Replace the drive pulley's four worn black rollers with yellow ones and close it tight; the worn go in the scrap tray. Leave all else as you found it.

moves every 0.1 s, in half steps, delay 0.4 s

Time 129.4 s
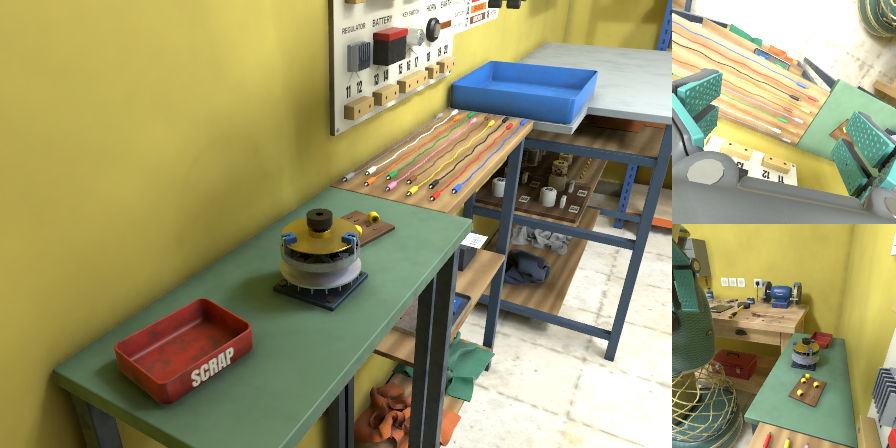C527 R573532512500600499463499407112e591467393

hold
Re518492504
Re546480510
R502498499e562474515
Re569474517
Re570478521
Re571482523
Re571484526
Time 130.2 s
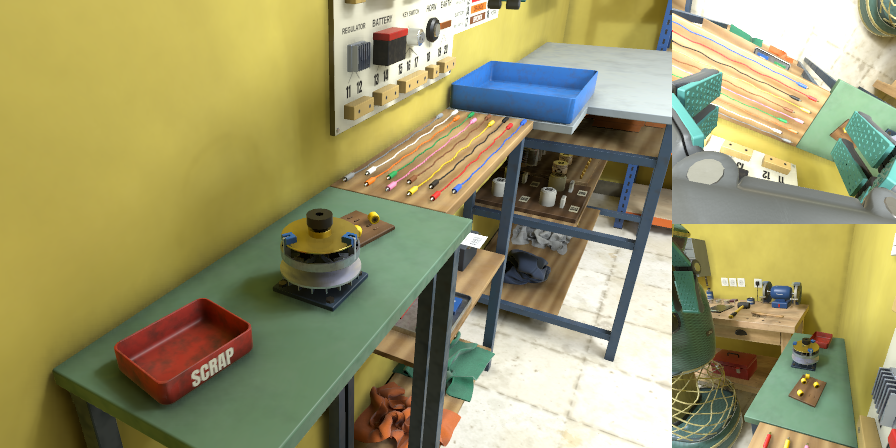C527 R573532512501600499463499407112e599463395

Re569488527
Re569490530
Re569494532
Re567498534
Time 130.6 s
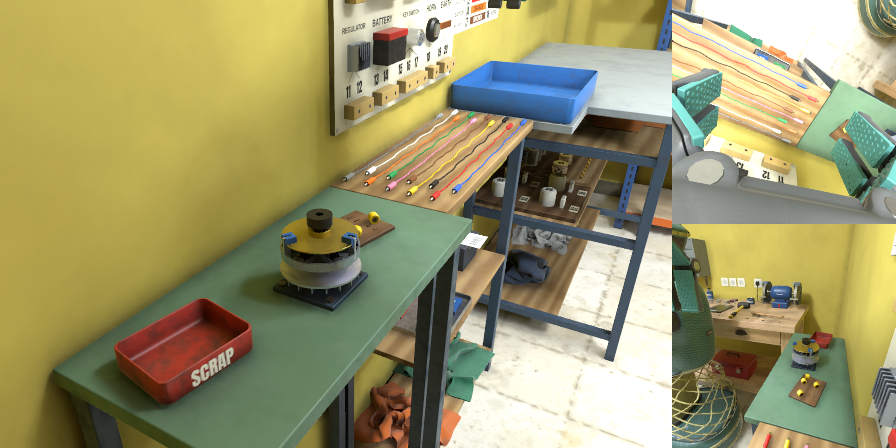C527 R573532512501600499463500407112e610460398

R495502494500506500460e562502530
R481508476500520500460e528498506
R464514457498538501460e476492470
R442522433500556500460
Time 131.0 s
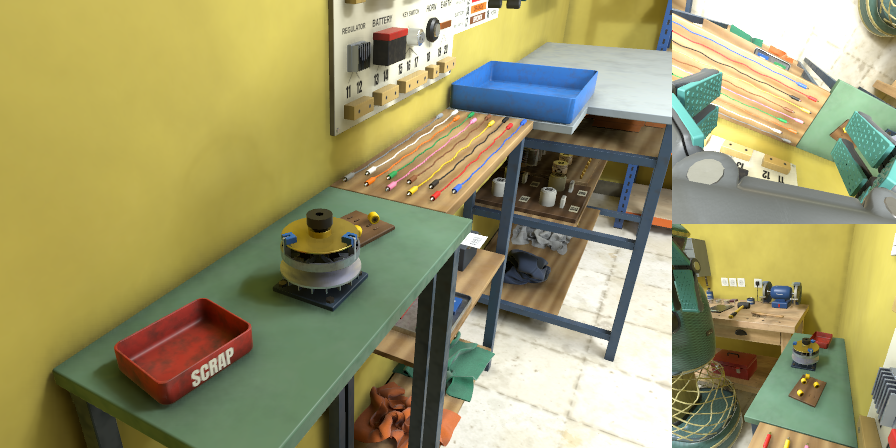C527 R573532512501600499463500407112e625458405

R431528419500570500479
R429530416500576500500
R429532416500576500500
R426534416500576500500
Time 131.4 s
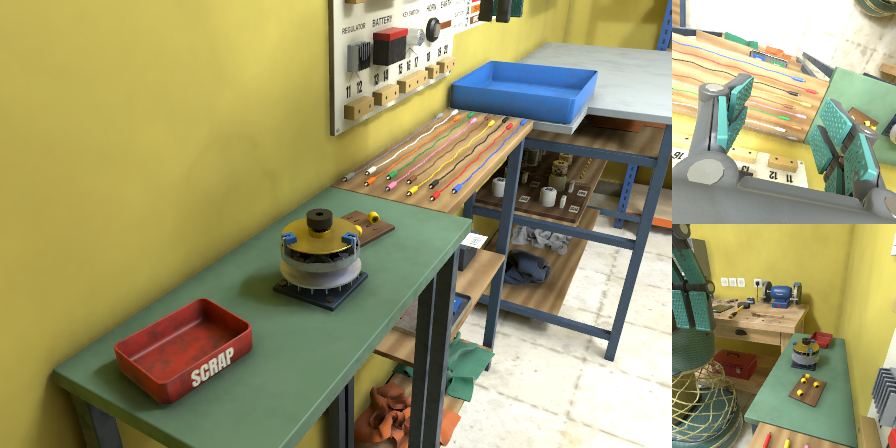C527 R567534505500600499444499417065e630457405

R426532413500578500500
R428530414498578501500
R429532416498576501500
R429534416500576500500e430536418
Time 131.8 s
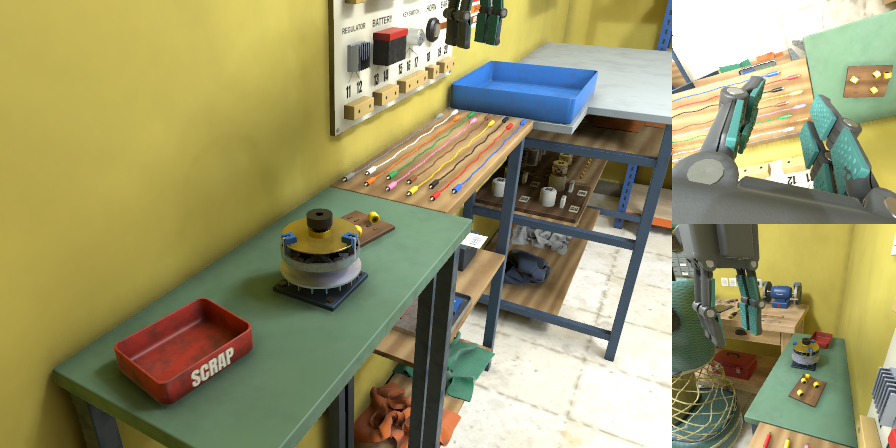C527 R549543485501600500405501468048e605458381

R428532414500578500500e468518444
R443524431498564501500e498502471
R474510467498532501500e507496492
hold
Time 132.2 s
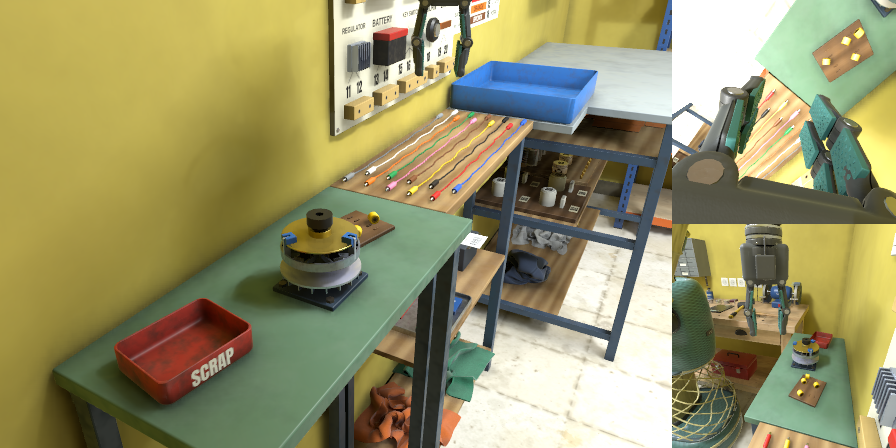C527 R535549468501600500402501520048e590463366

hold
R500500500
hold
R498500497500502500500
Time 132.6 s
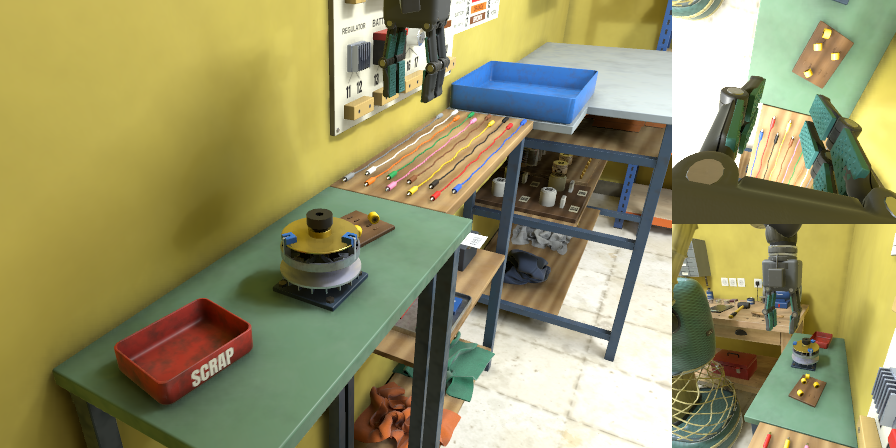C527 R526553457501600500416501554048e586465357

R490504487501510502500e508494501
R481508476501520502500e516490500
R473512465501530502500e513492500
R465516459498536501500e510496500
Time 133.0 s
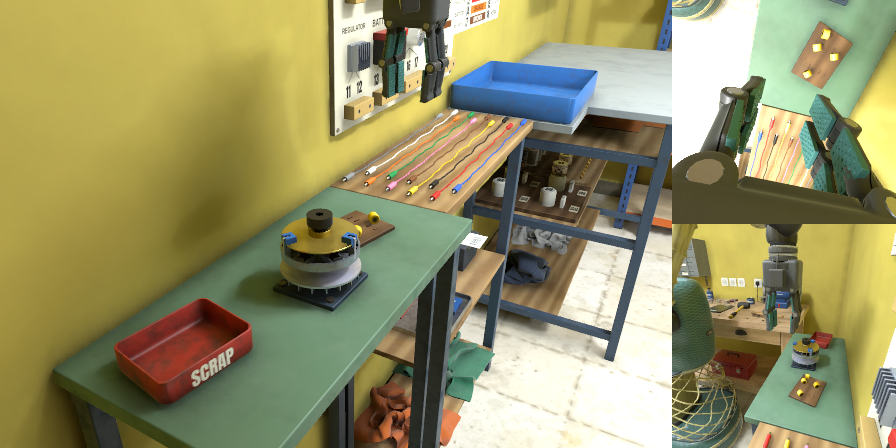C527 R525554457501600499416501554048e586465357

R464516457498538501500e501502492
R465514459500538500500e497502490
R464514457500538500500e502498496
R464516457498538501500e505496503
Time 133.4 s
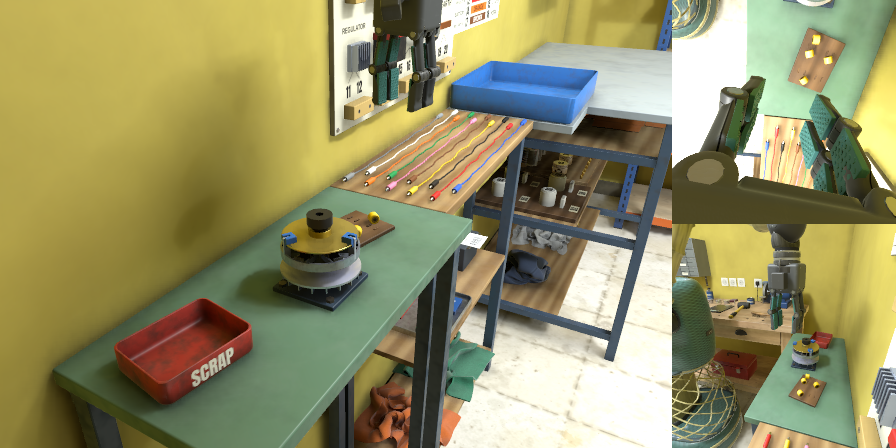C527 R519556450500600500429500571048e588464357

R465516459498538501500e504498505
R465516459498538501500e496504495
R464516457498538501500e493504495
R462516458500538500500e500500503
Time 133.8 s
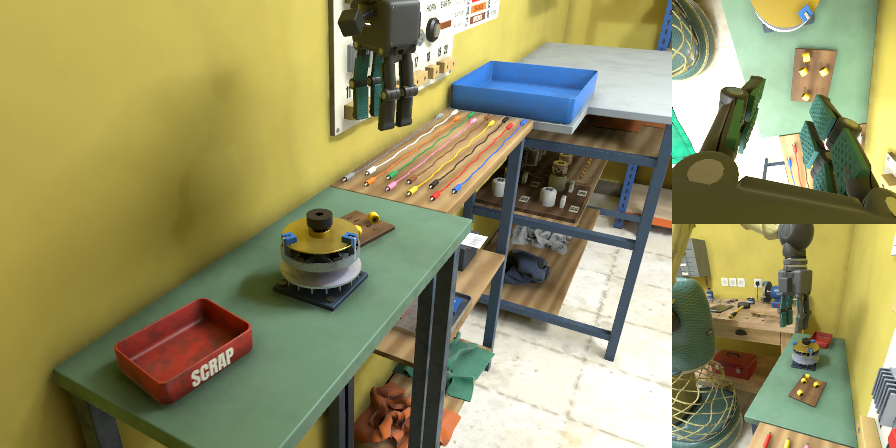C527 R512560442500600500450500586048e588464356

R463514460500538500500e502498509
R465516459498538501500e497502502
R465516456498538501500e491506495
R466516460500536500500e493504501
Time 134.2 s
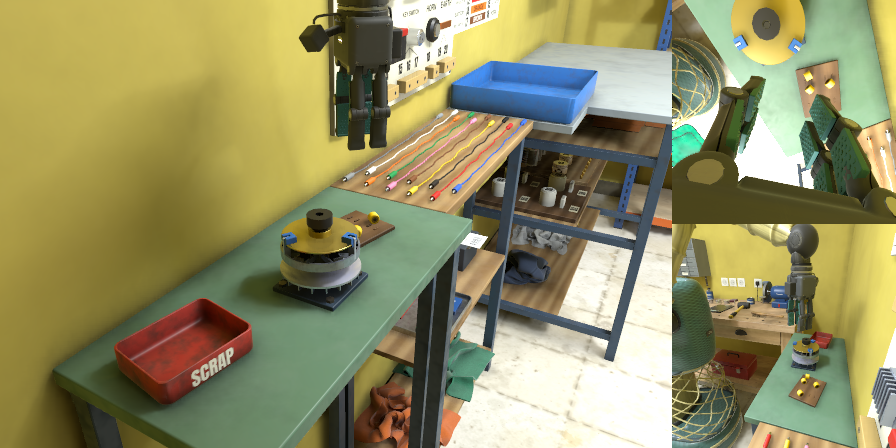C527 R503564432500600500481500598048e587465355

R472512468500528500500e499500511
R481508479498520501500e503498513
R491504489e503498508
Re502498503
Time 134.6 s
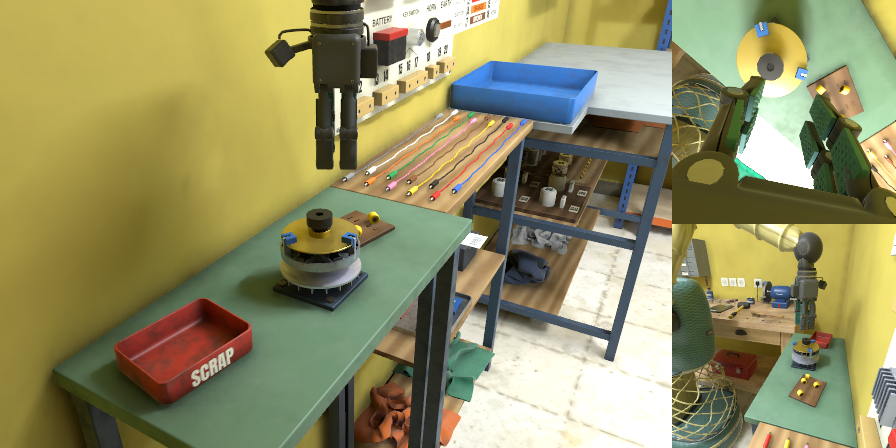C527 R497567424500600500506500600048e586465355

R502500499500500500500
hold
hold
R493526495
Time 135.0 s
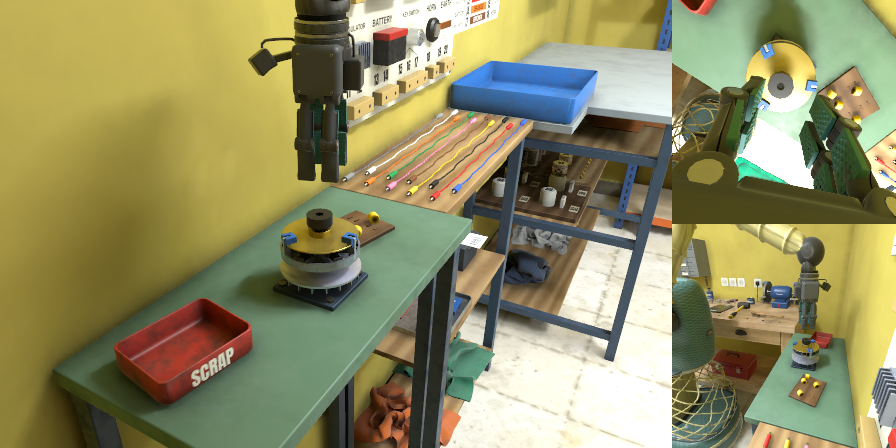C527 R493568420500600500519500598048e586465357

R488554491
R489568493
R495562497
R500548497e485510510
R499534498e492506509
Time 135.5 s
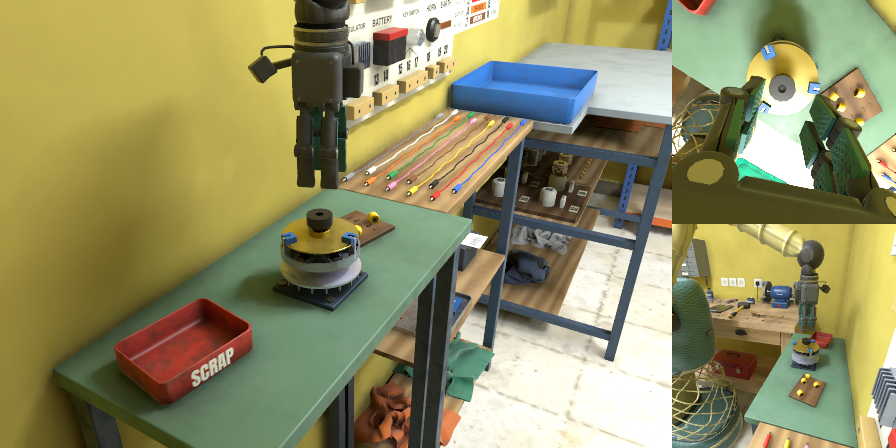C527 R492574419500600500519500598048e583467357

R500518500
hold
hold
hold
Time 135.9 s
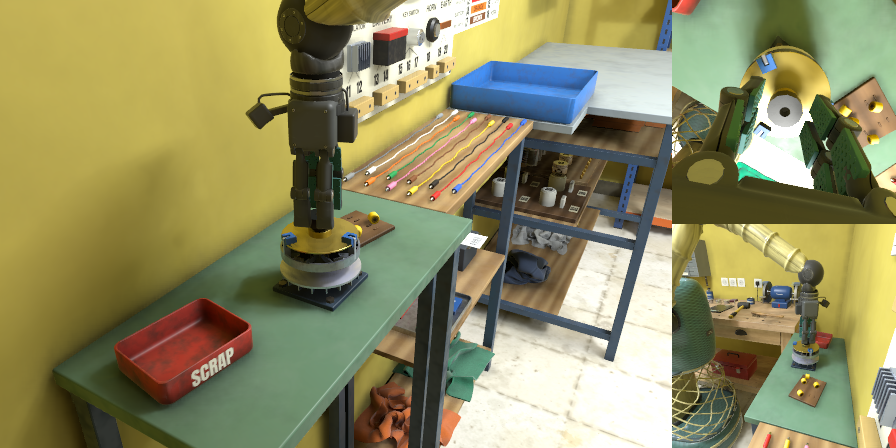C527 R491586418500600500519500598048e579470359

hold
R500500500500500500460
R502500499500500500460
R502500499500500500460
R499498498500500500464
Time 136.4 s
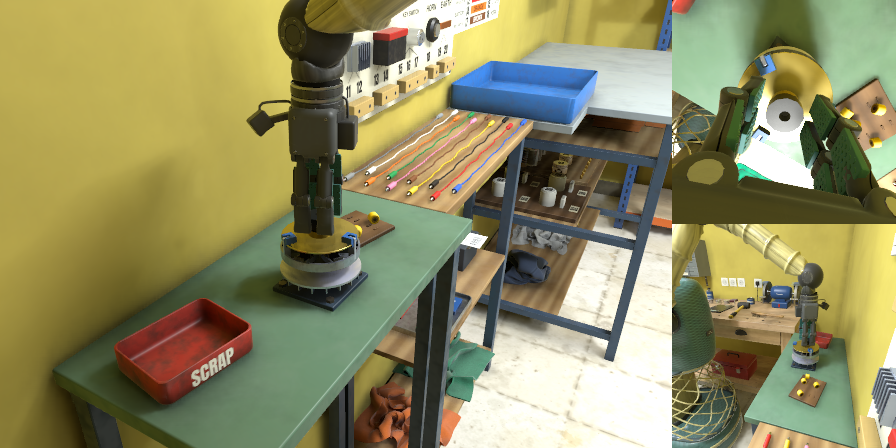C527 R491586418500600500519500598048e579470359

hold
hold
hold
R500500497
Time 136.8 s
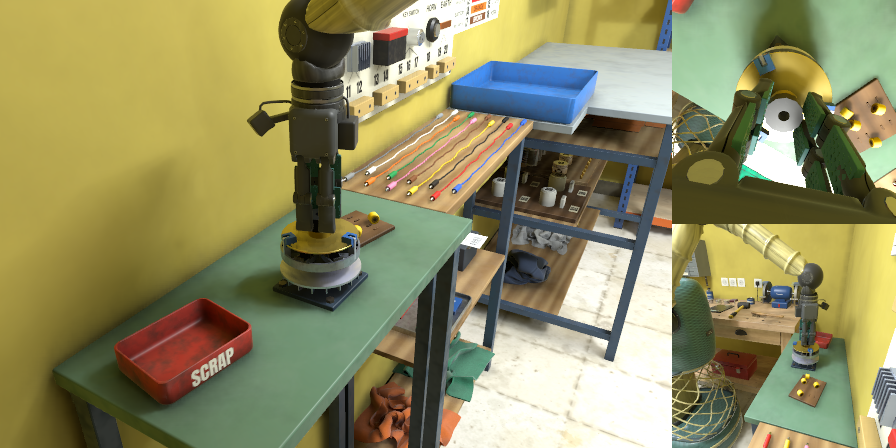C527 R492586419500600500519500598033e579470359

R500500497500482500500
R500500497500446500500
R499500498500414500500
R500500500503394500500e536480588
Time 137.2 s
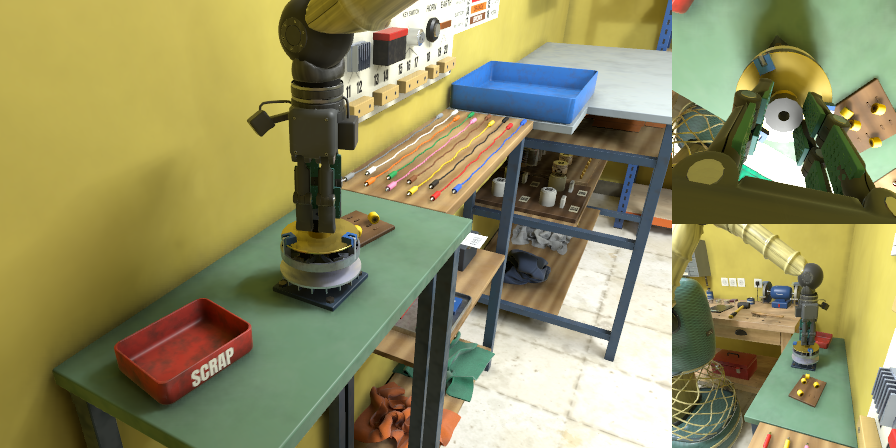C527 R492586419500600500519500598033e579470359

R500500500503384500500
R500500500500382500500
R499500498500382500500e538500603
R499500498500384500500
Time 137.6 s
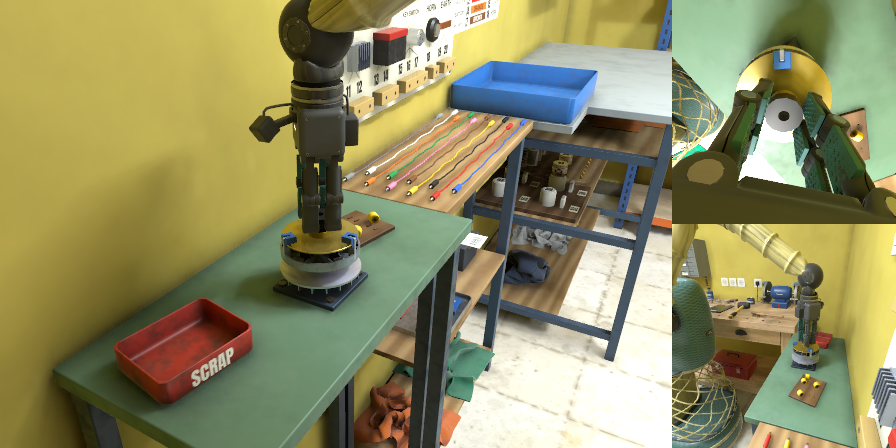C527 R492586418500600500462500592033e584467372

R500500500500384500500
R500500500498384501500e533520606
R500500500498382501500
R500500500500382500500e527534606
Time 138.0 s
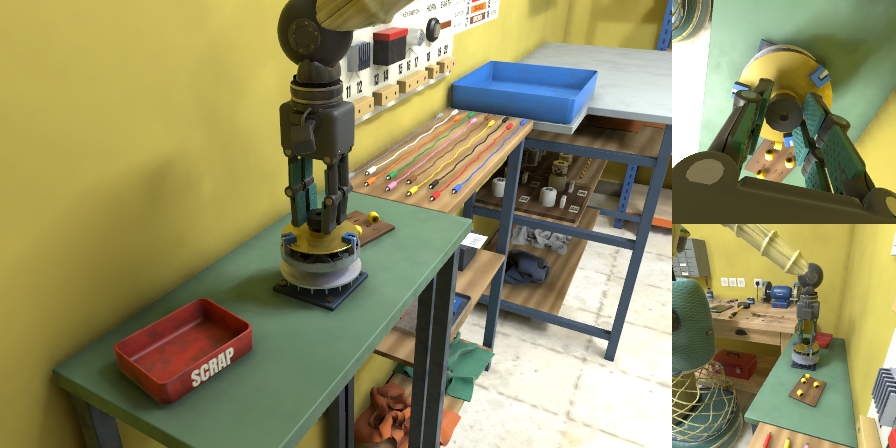C527 R492586418500600501404500527033e592466393

R499500498500384500500
R499500498499384498500
R499500498499384498500e514546589
R499500498500384500500
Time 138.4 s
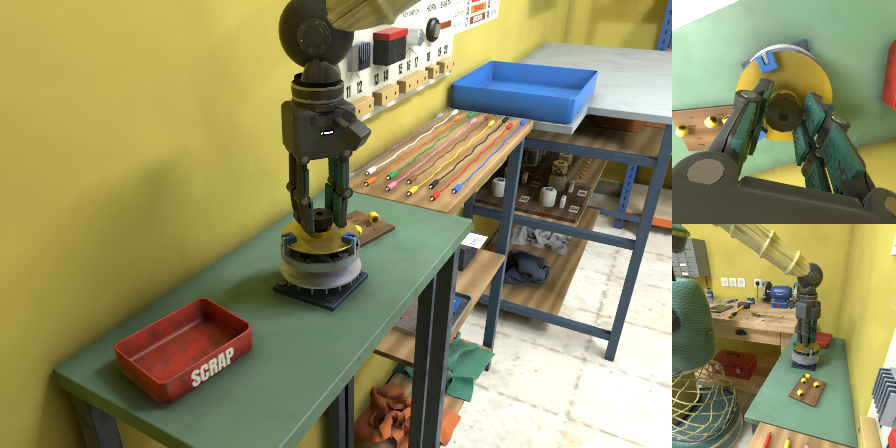C527 R492586418500600501413500451033e597469409

R500500500500382500500e509552579
R499500498502382499500
R499500498502384499500e504554563
R499500498500388500500
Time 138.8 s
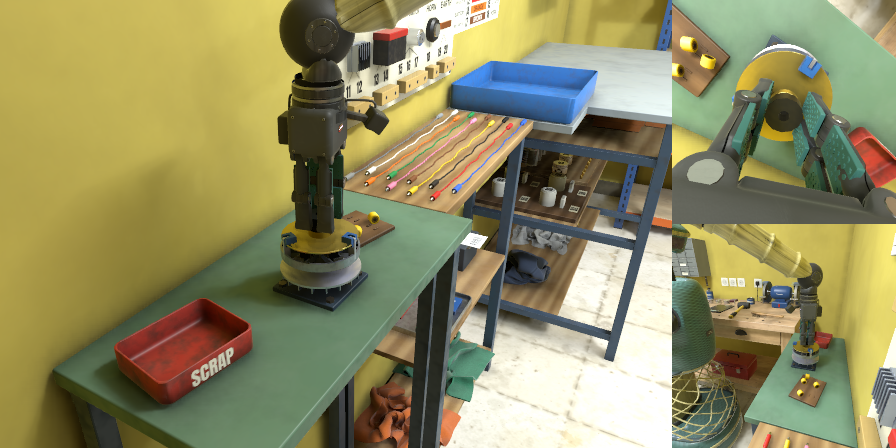C527 R492586418500600500495500400033e602481433

R499500498501388502500
R499500498501388502500e500548546
R499502498501390502500
R499502498501392502500
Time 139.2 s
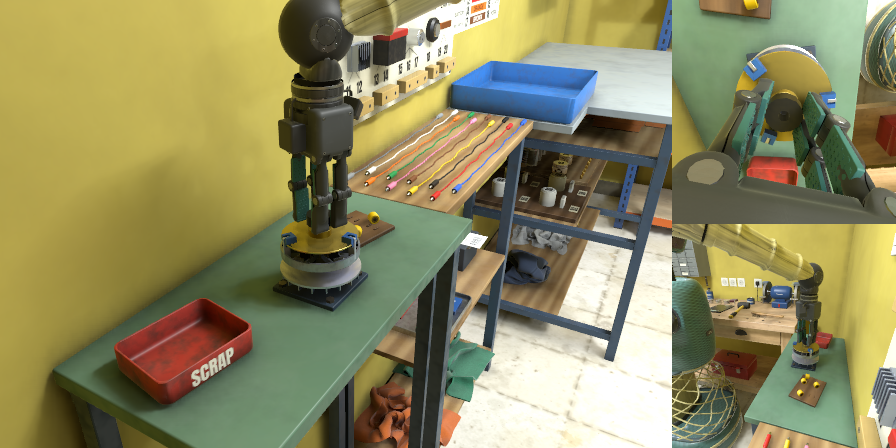C527 R492586418500600500574500433033e603492448

R500502497501394502500e499542534
R502502499501394502500
R502502499501392502500e499540528
R502502499501392502500
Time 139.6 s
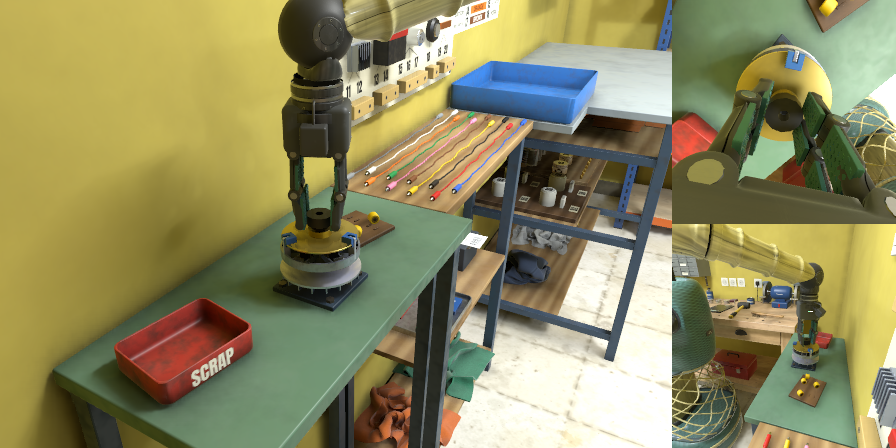C527 R491586418500600500600500501033e603500455

R502502499500394500500e497538522
R502502499500394500500
R502502499500394500500e496536521
R502502499500418500500
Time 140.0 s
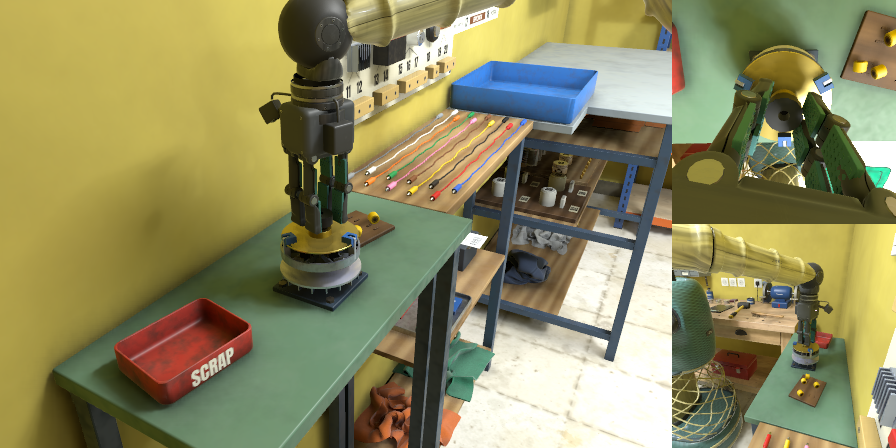C527 R491586418500600500568500574033e603509461

R502502499500460500500
hold
hold
R502502499500538500510
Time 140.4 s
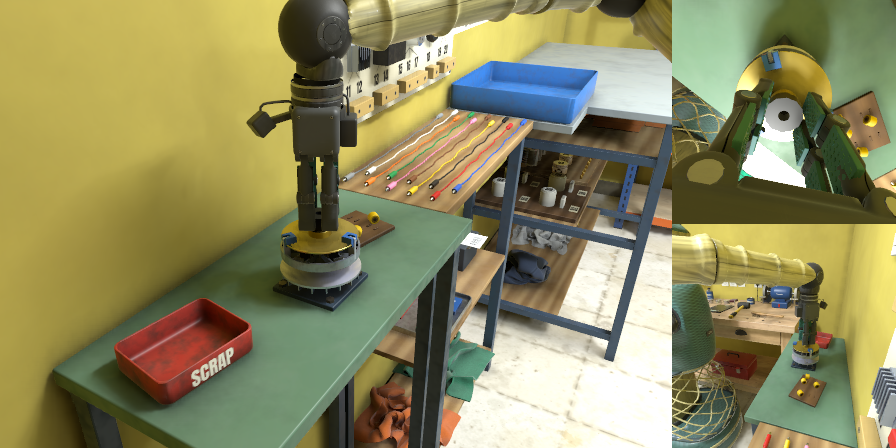C527 R491586418500600500490500600033e602517467

R500502500500576500500e503478488
R500502500500596500500
R500502500500606500500e505468483
R500502500500608500500
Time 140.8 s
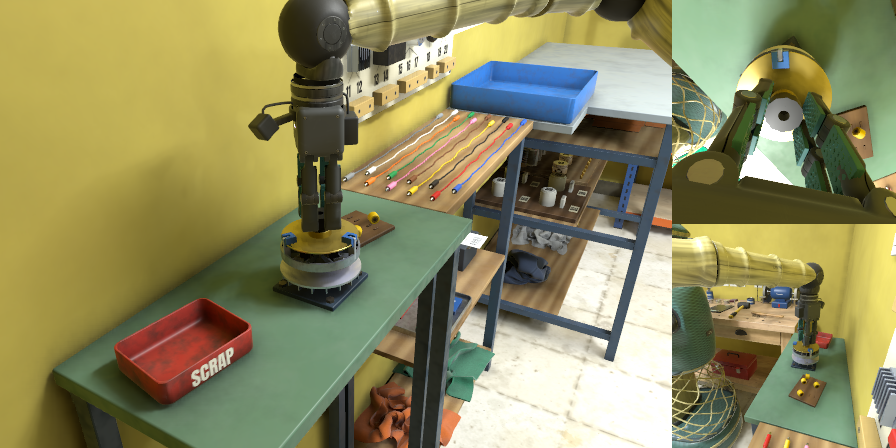C527 R491586418500600500496500600033e602517466

R500502500498608501500
R502500499498608501500e506464475
R500498497500608500500
R500498497500606500500e501460469
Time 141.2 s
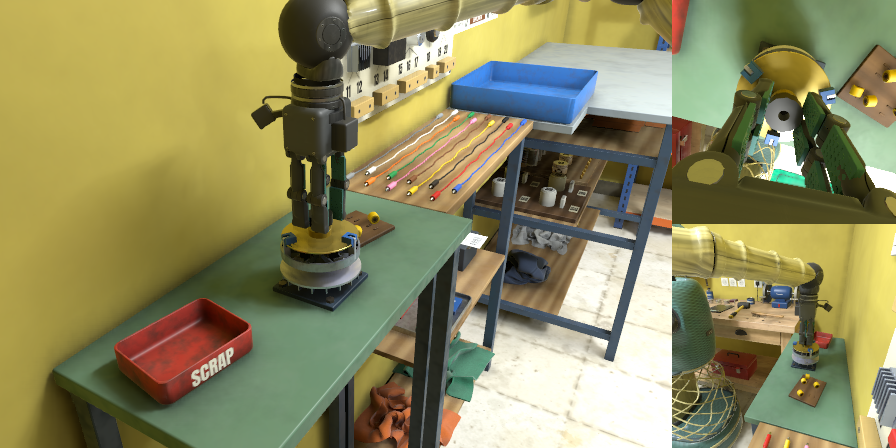C527 R491586418500600500558500581033e602512463

R499498498498606501500
R500500500497608500500
R500498500499610498500e499456460
R500498497500610500500
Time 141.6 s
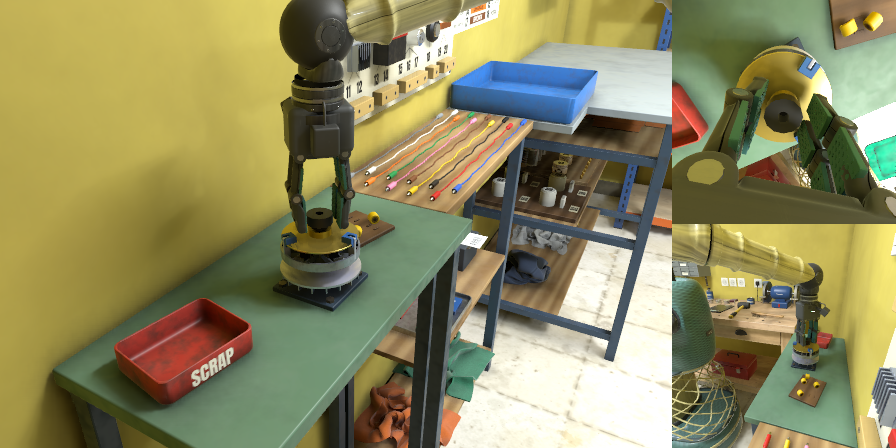C527 R491586418500600500600500502043e603501456

R500498497500612500500e499452450
R500498500500612500500
R500498500500614500500
R499498498500616500500e494452434
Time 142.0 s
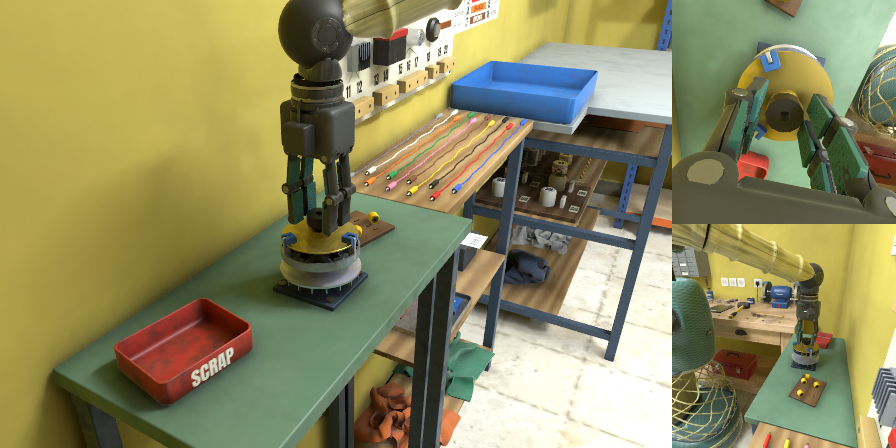C527 R491586418500600500576500435043e603494450

R500498497500616500500
R500500500498616501500
R500498500498616501500e486458417
R502498499499616498500
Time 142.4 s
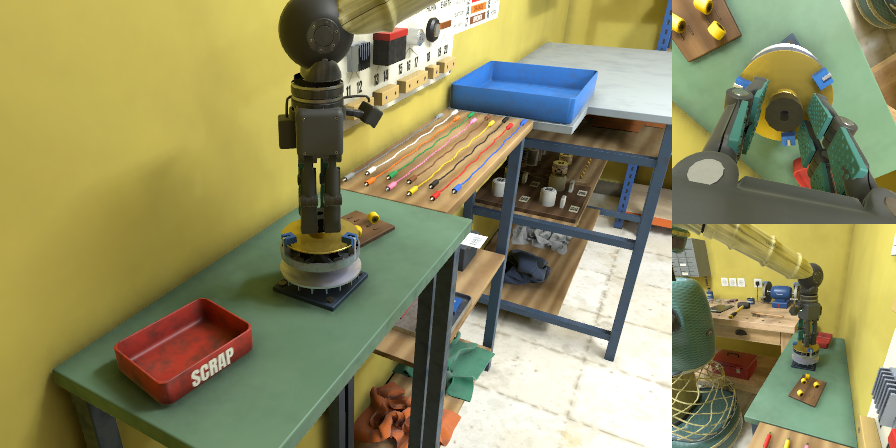C527 R491586418500600500488500401043e601481433

R500500500499616498500e479466409
R499500498500616500500
R499498498500616500500e475476403
R499498498500616500500
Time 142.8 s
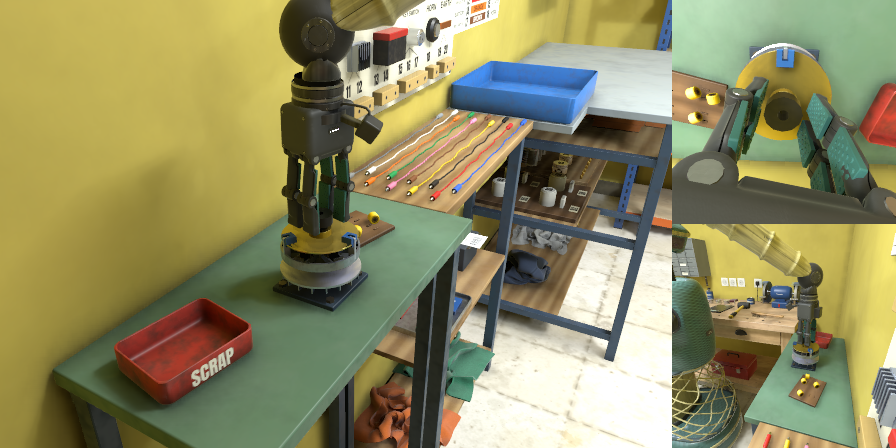C527 R492586418500600500415500447043e598471415

R500500500500616500500
R500500500500616500500e470494404
R502498499498616501500
R502498499498616501500
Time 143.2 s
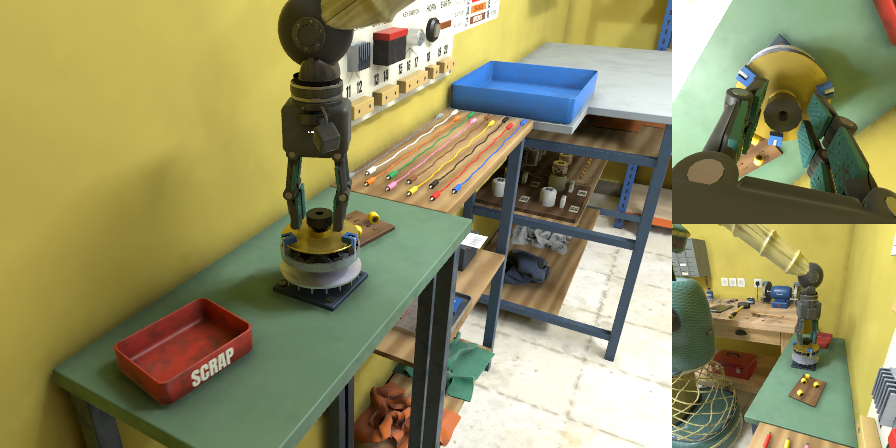C527 R491586418500600500406500534043e592466393

R499500498500616500500e462516400
R499500498500606500500
R501500502500566500500
R501500502500522500500
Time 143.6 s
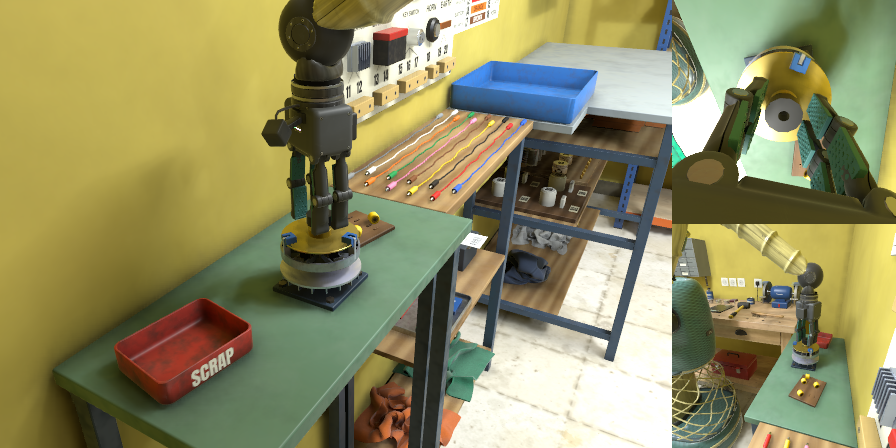C527 R492586419500600499457501590043e587466378

hold
hold
R500500497502464499460
R500500497502426499460e525484561
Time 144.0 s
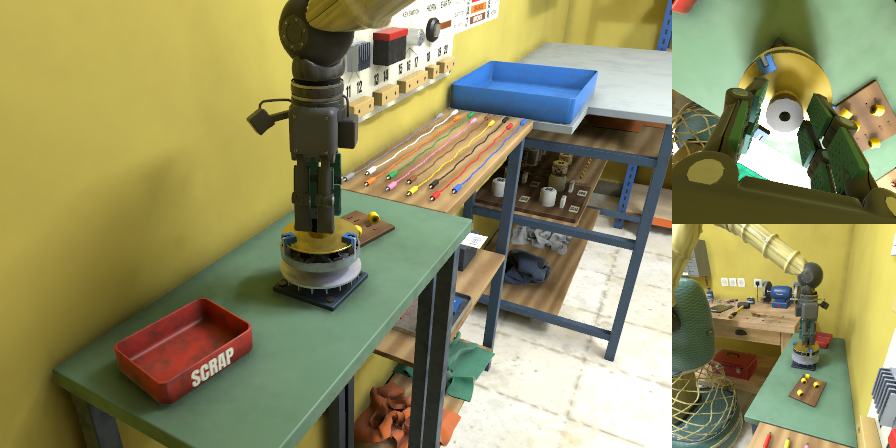C527 R491586418499600500519500598043e580469360

R501500502500402500460
R499500498500388500466
R500500497500382500500
R500500497500382500500e539498607
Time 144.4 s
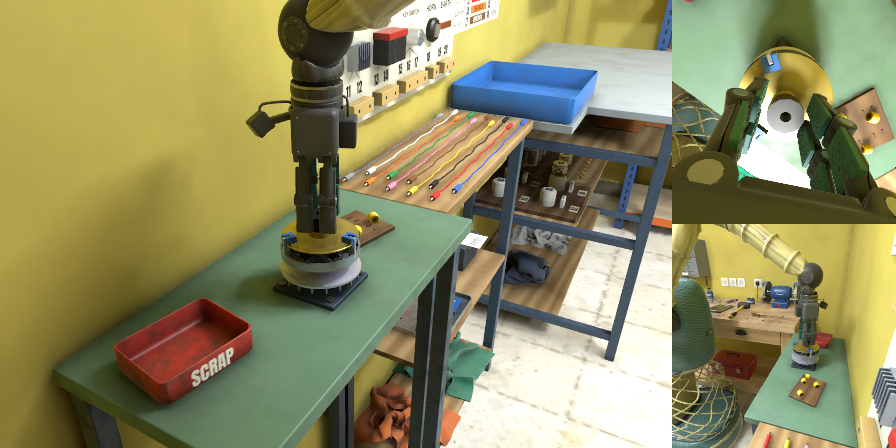C527 R492586419500600500492500600034e582468366

R500500500500382500500
R500500500500384500500
R500500500500384500500e531518608
R500500500500382500500
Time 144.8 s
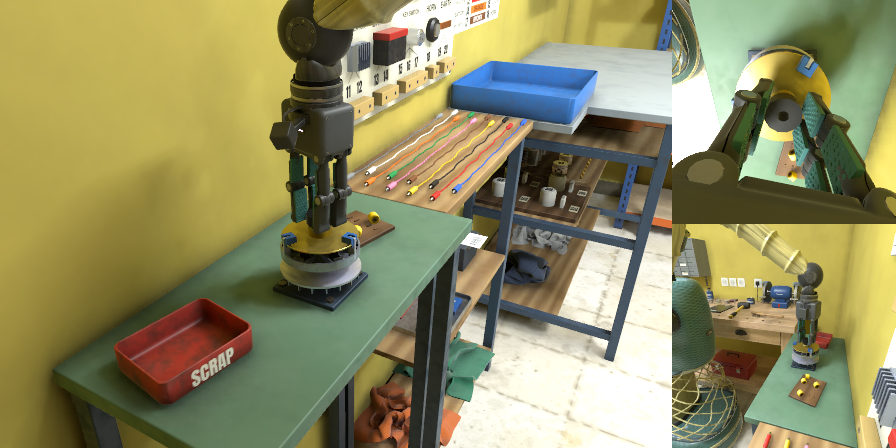C527 R491586418500600501425500566032e588466380

R498500501499382498500
R498500501499384498500e522538602
R498498501500384500500
R498498501500382500500
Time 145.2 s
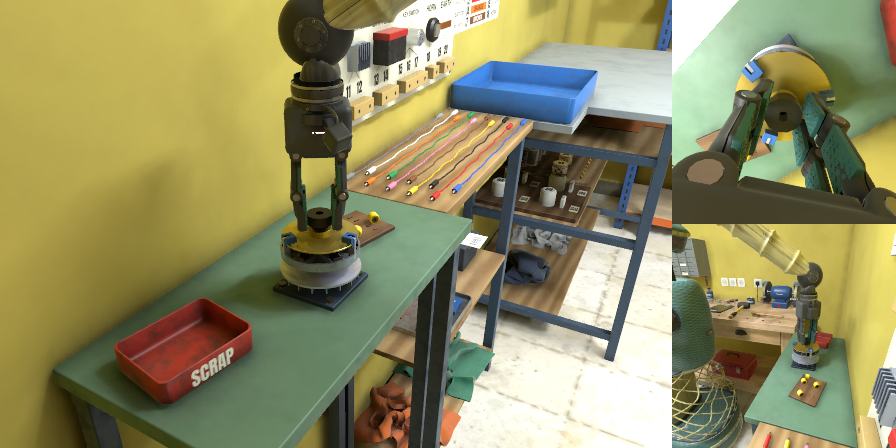C527 R492586418500600501404500472032e597469408

R497498500500382500500e512552587
R497498500500382500500
R497498500500382500500e507554573
R497498500500384500500
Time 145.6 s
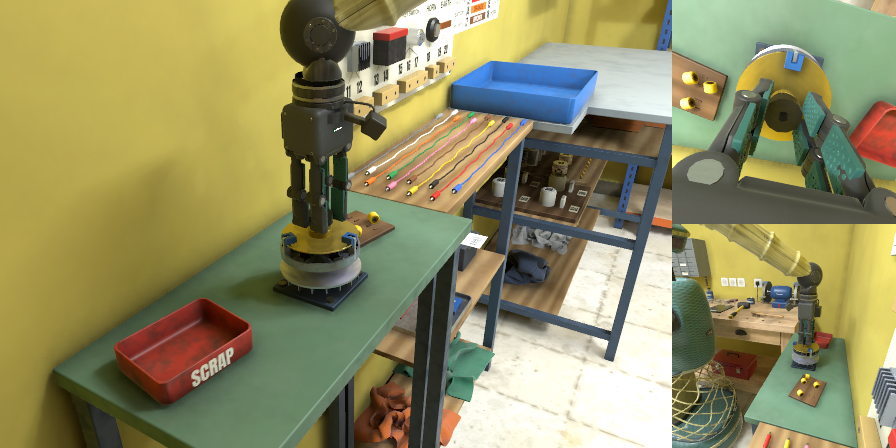C527 R492586418500600500462500407032e601477428

R496498498500386500500e501552560
R496498498501388502500
R498500497501388502500e502550547
R498500497501388502500
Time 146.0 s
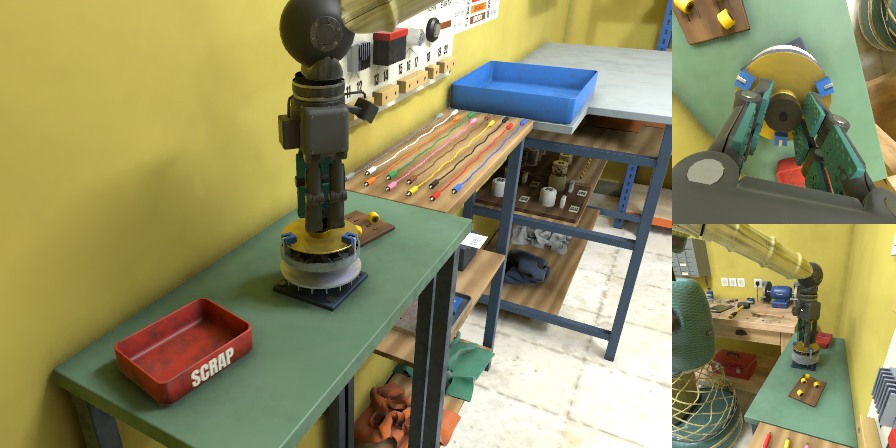C527 R492586418500600500539500408032e603486440

R498500497500390500500e500546538
R498500497500392500500
R499500496500394500500e499542534
R499500496500394500500
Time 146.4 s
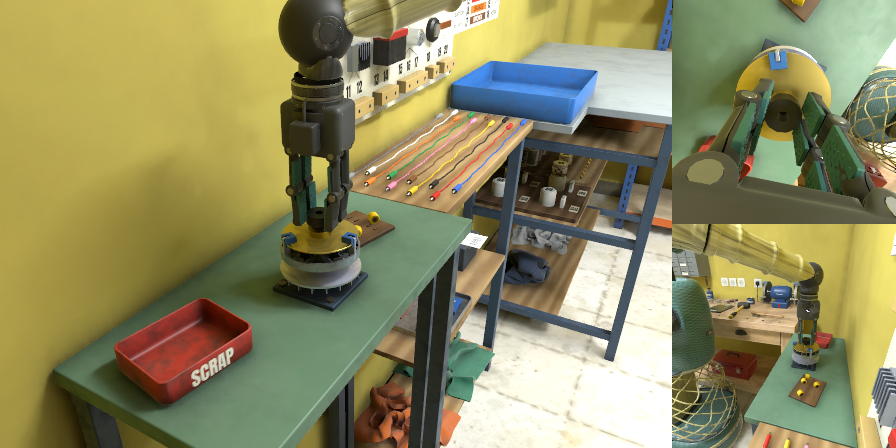C527 R492585419500600500595500469032e603496452

R500500497500394500500
R500500497500394500500e499540524
R500500497500392500500
R500498497500394500500
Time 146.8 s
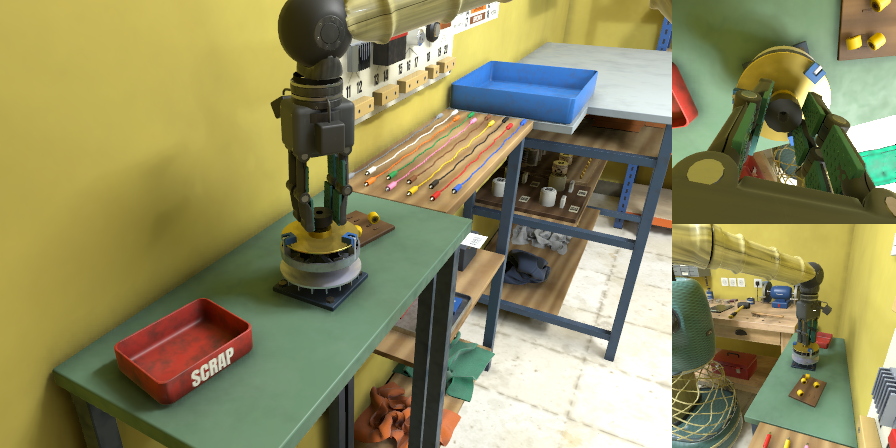C527 R491585419500600500581500558032e602508461

R502498496500400500500e496532518
R500500497500438500500
R502500499
hold
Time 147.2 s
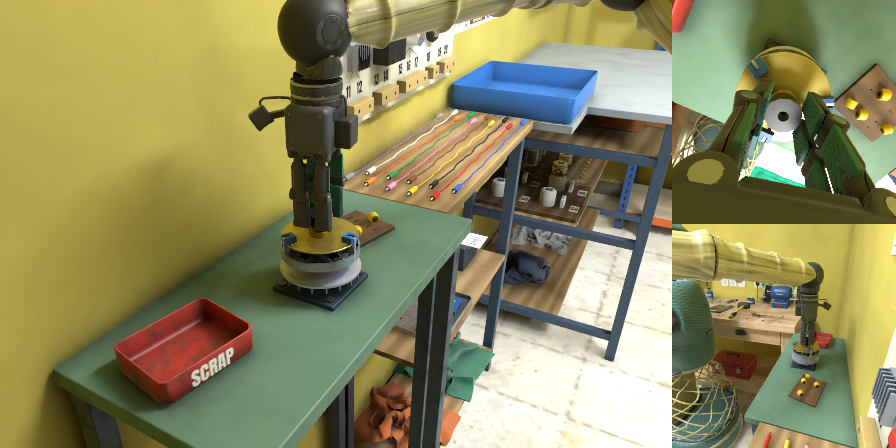C527 R491585419500600500523500597032e602514464

R502500499500500500500
R502500499500506500511
R502500499500536500500
R502500499500570500500e503480490
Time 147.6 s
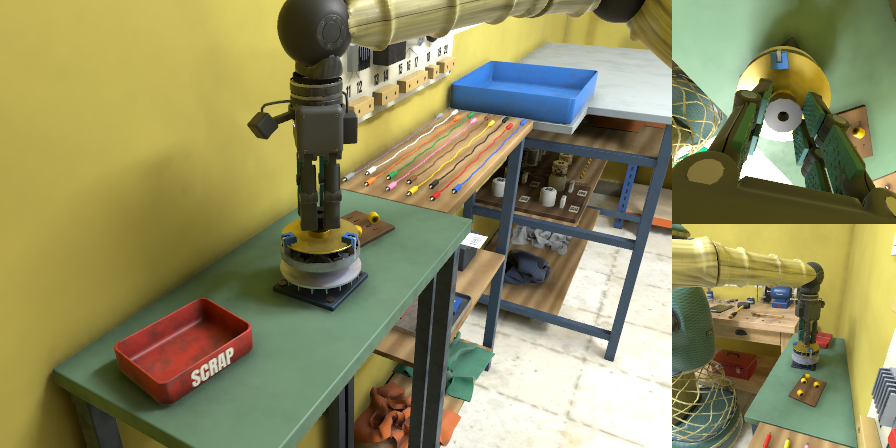C527 R491585418500600500486500599032e601518467

R500498497500594500500
R499498498500604500500e504468482
R499498498500606500500
R500498500500606500500
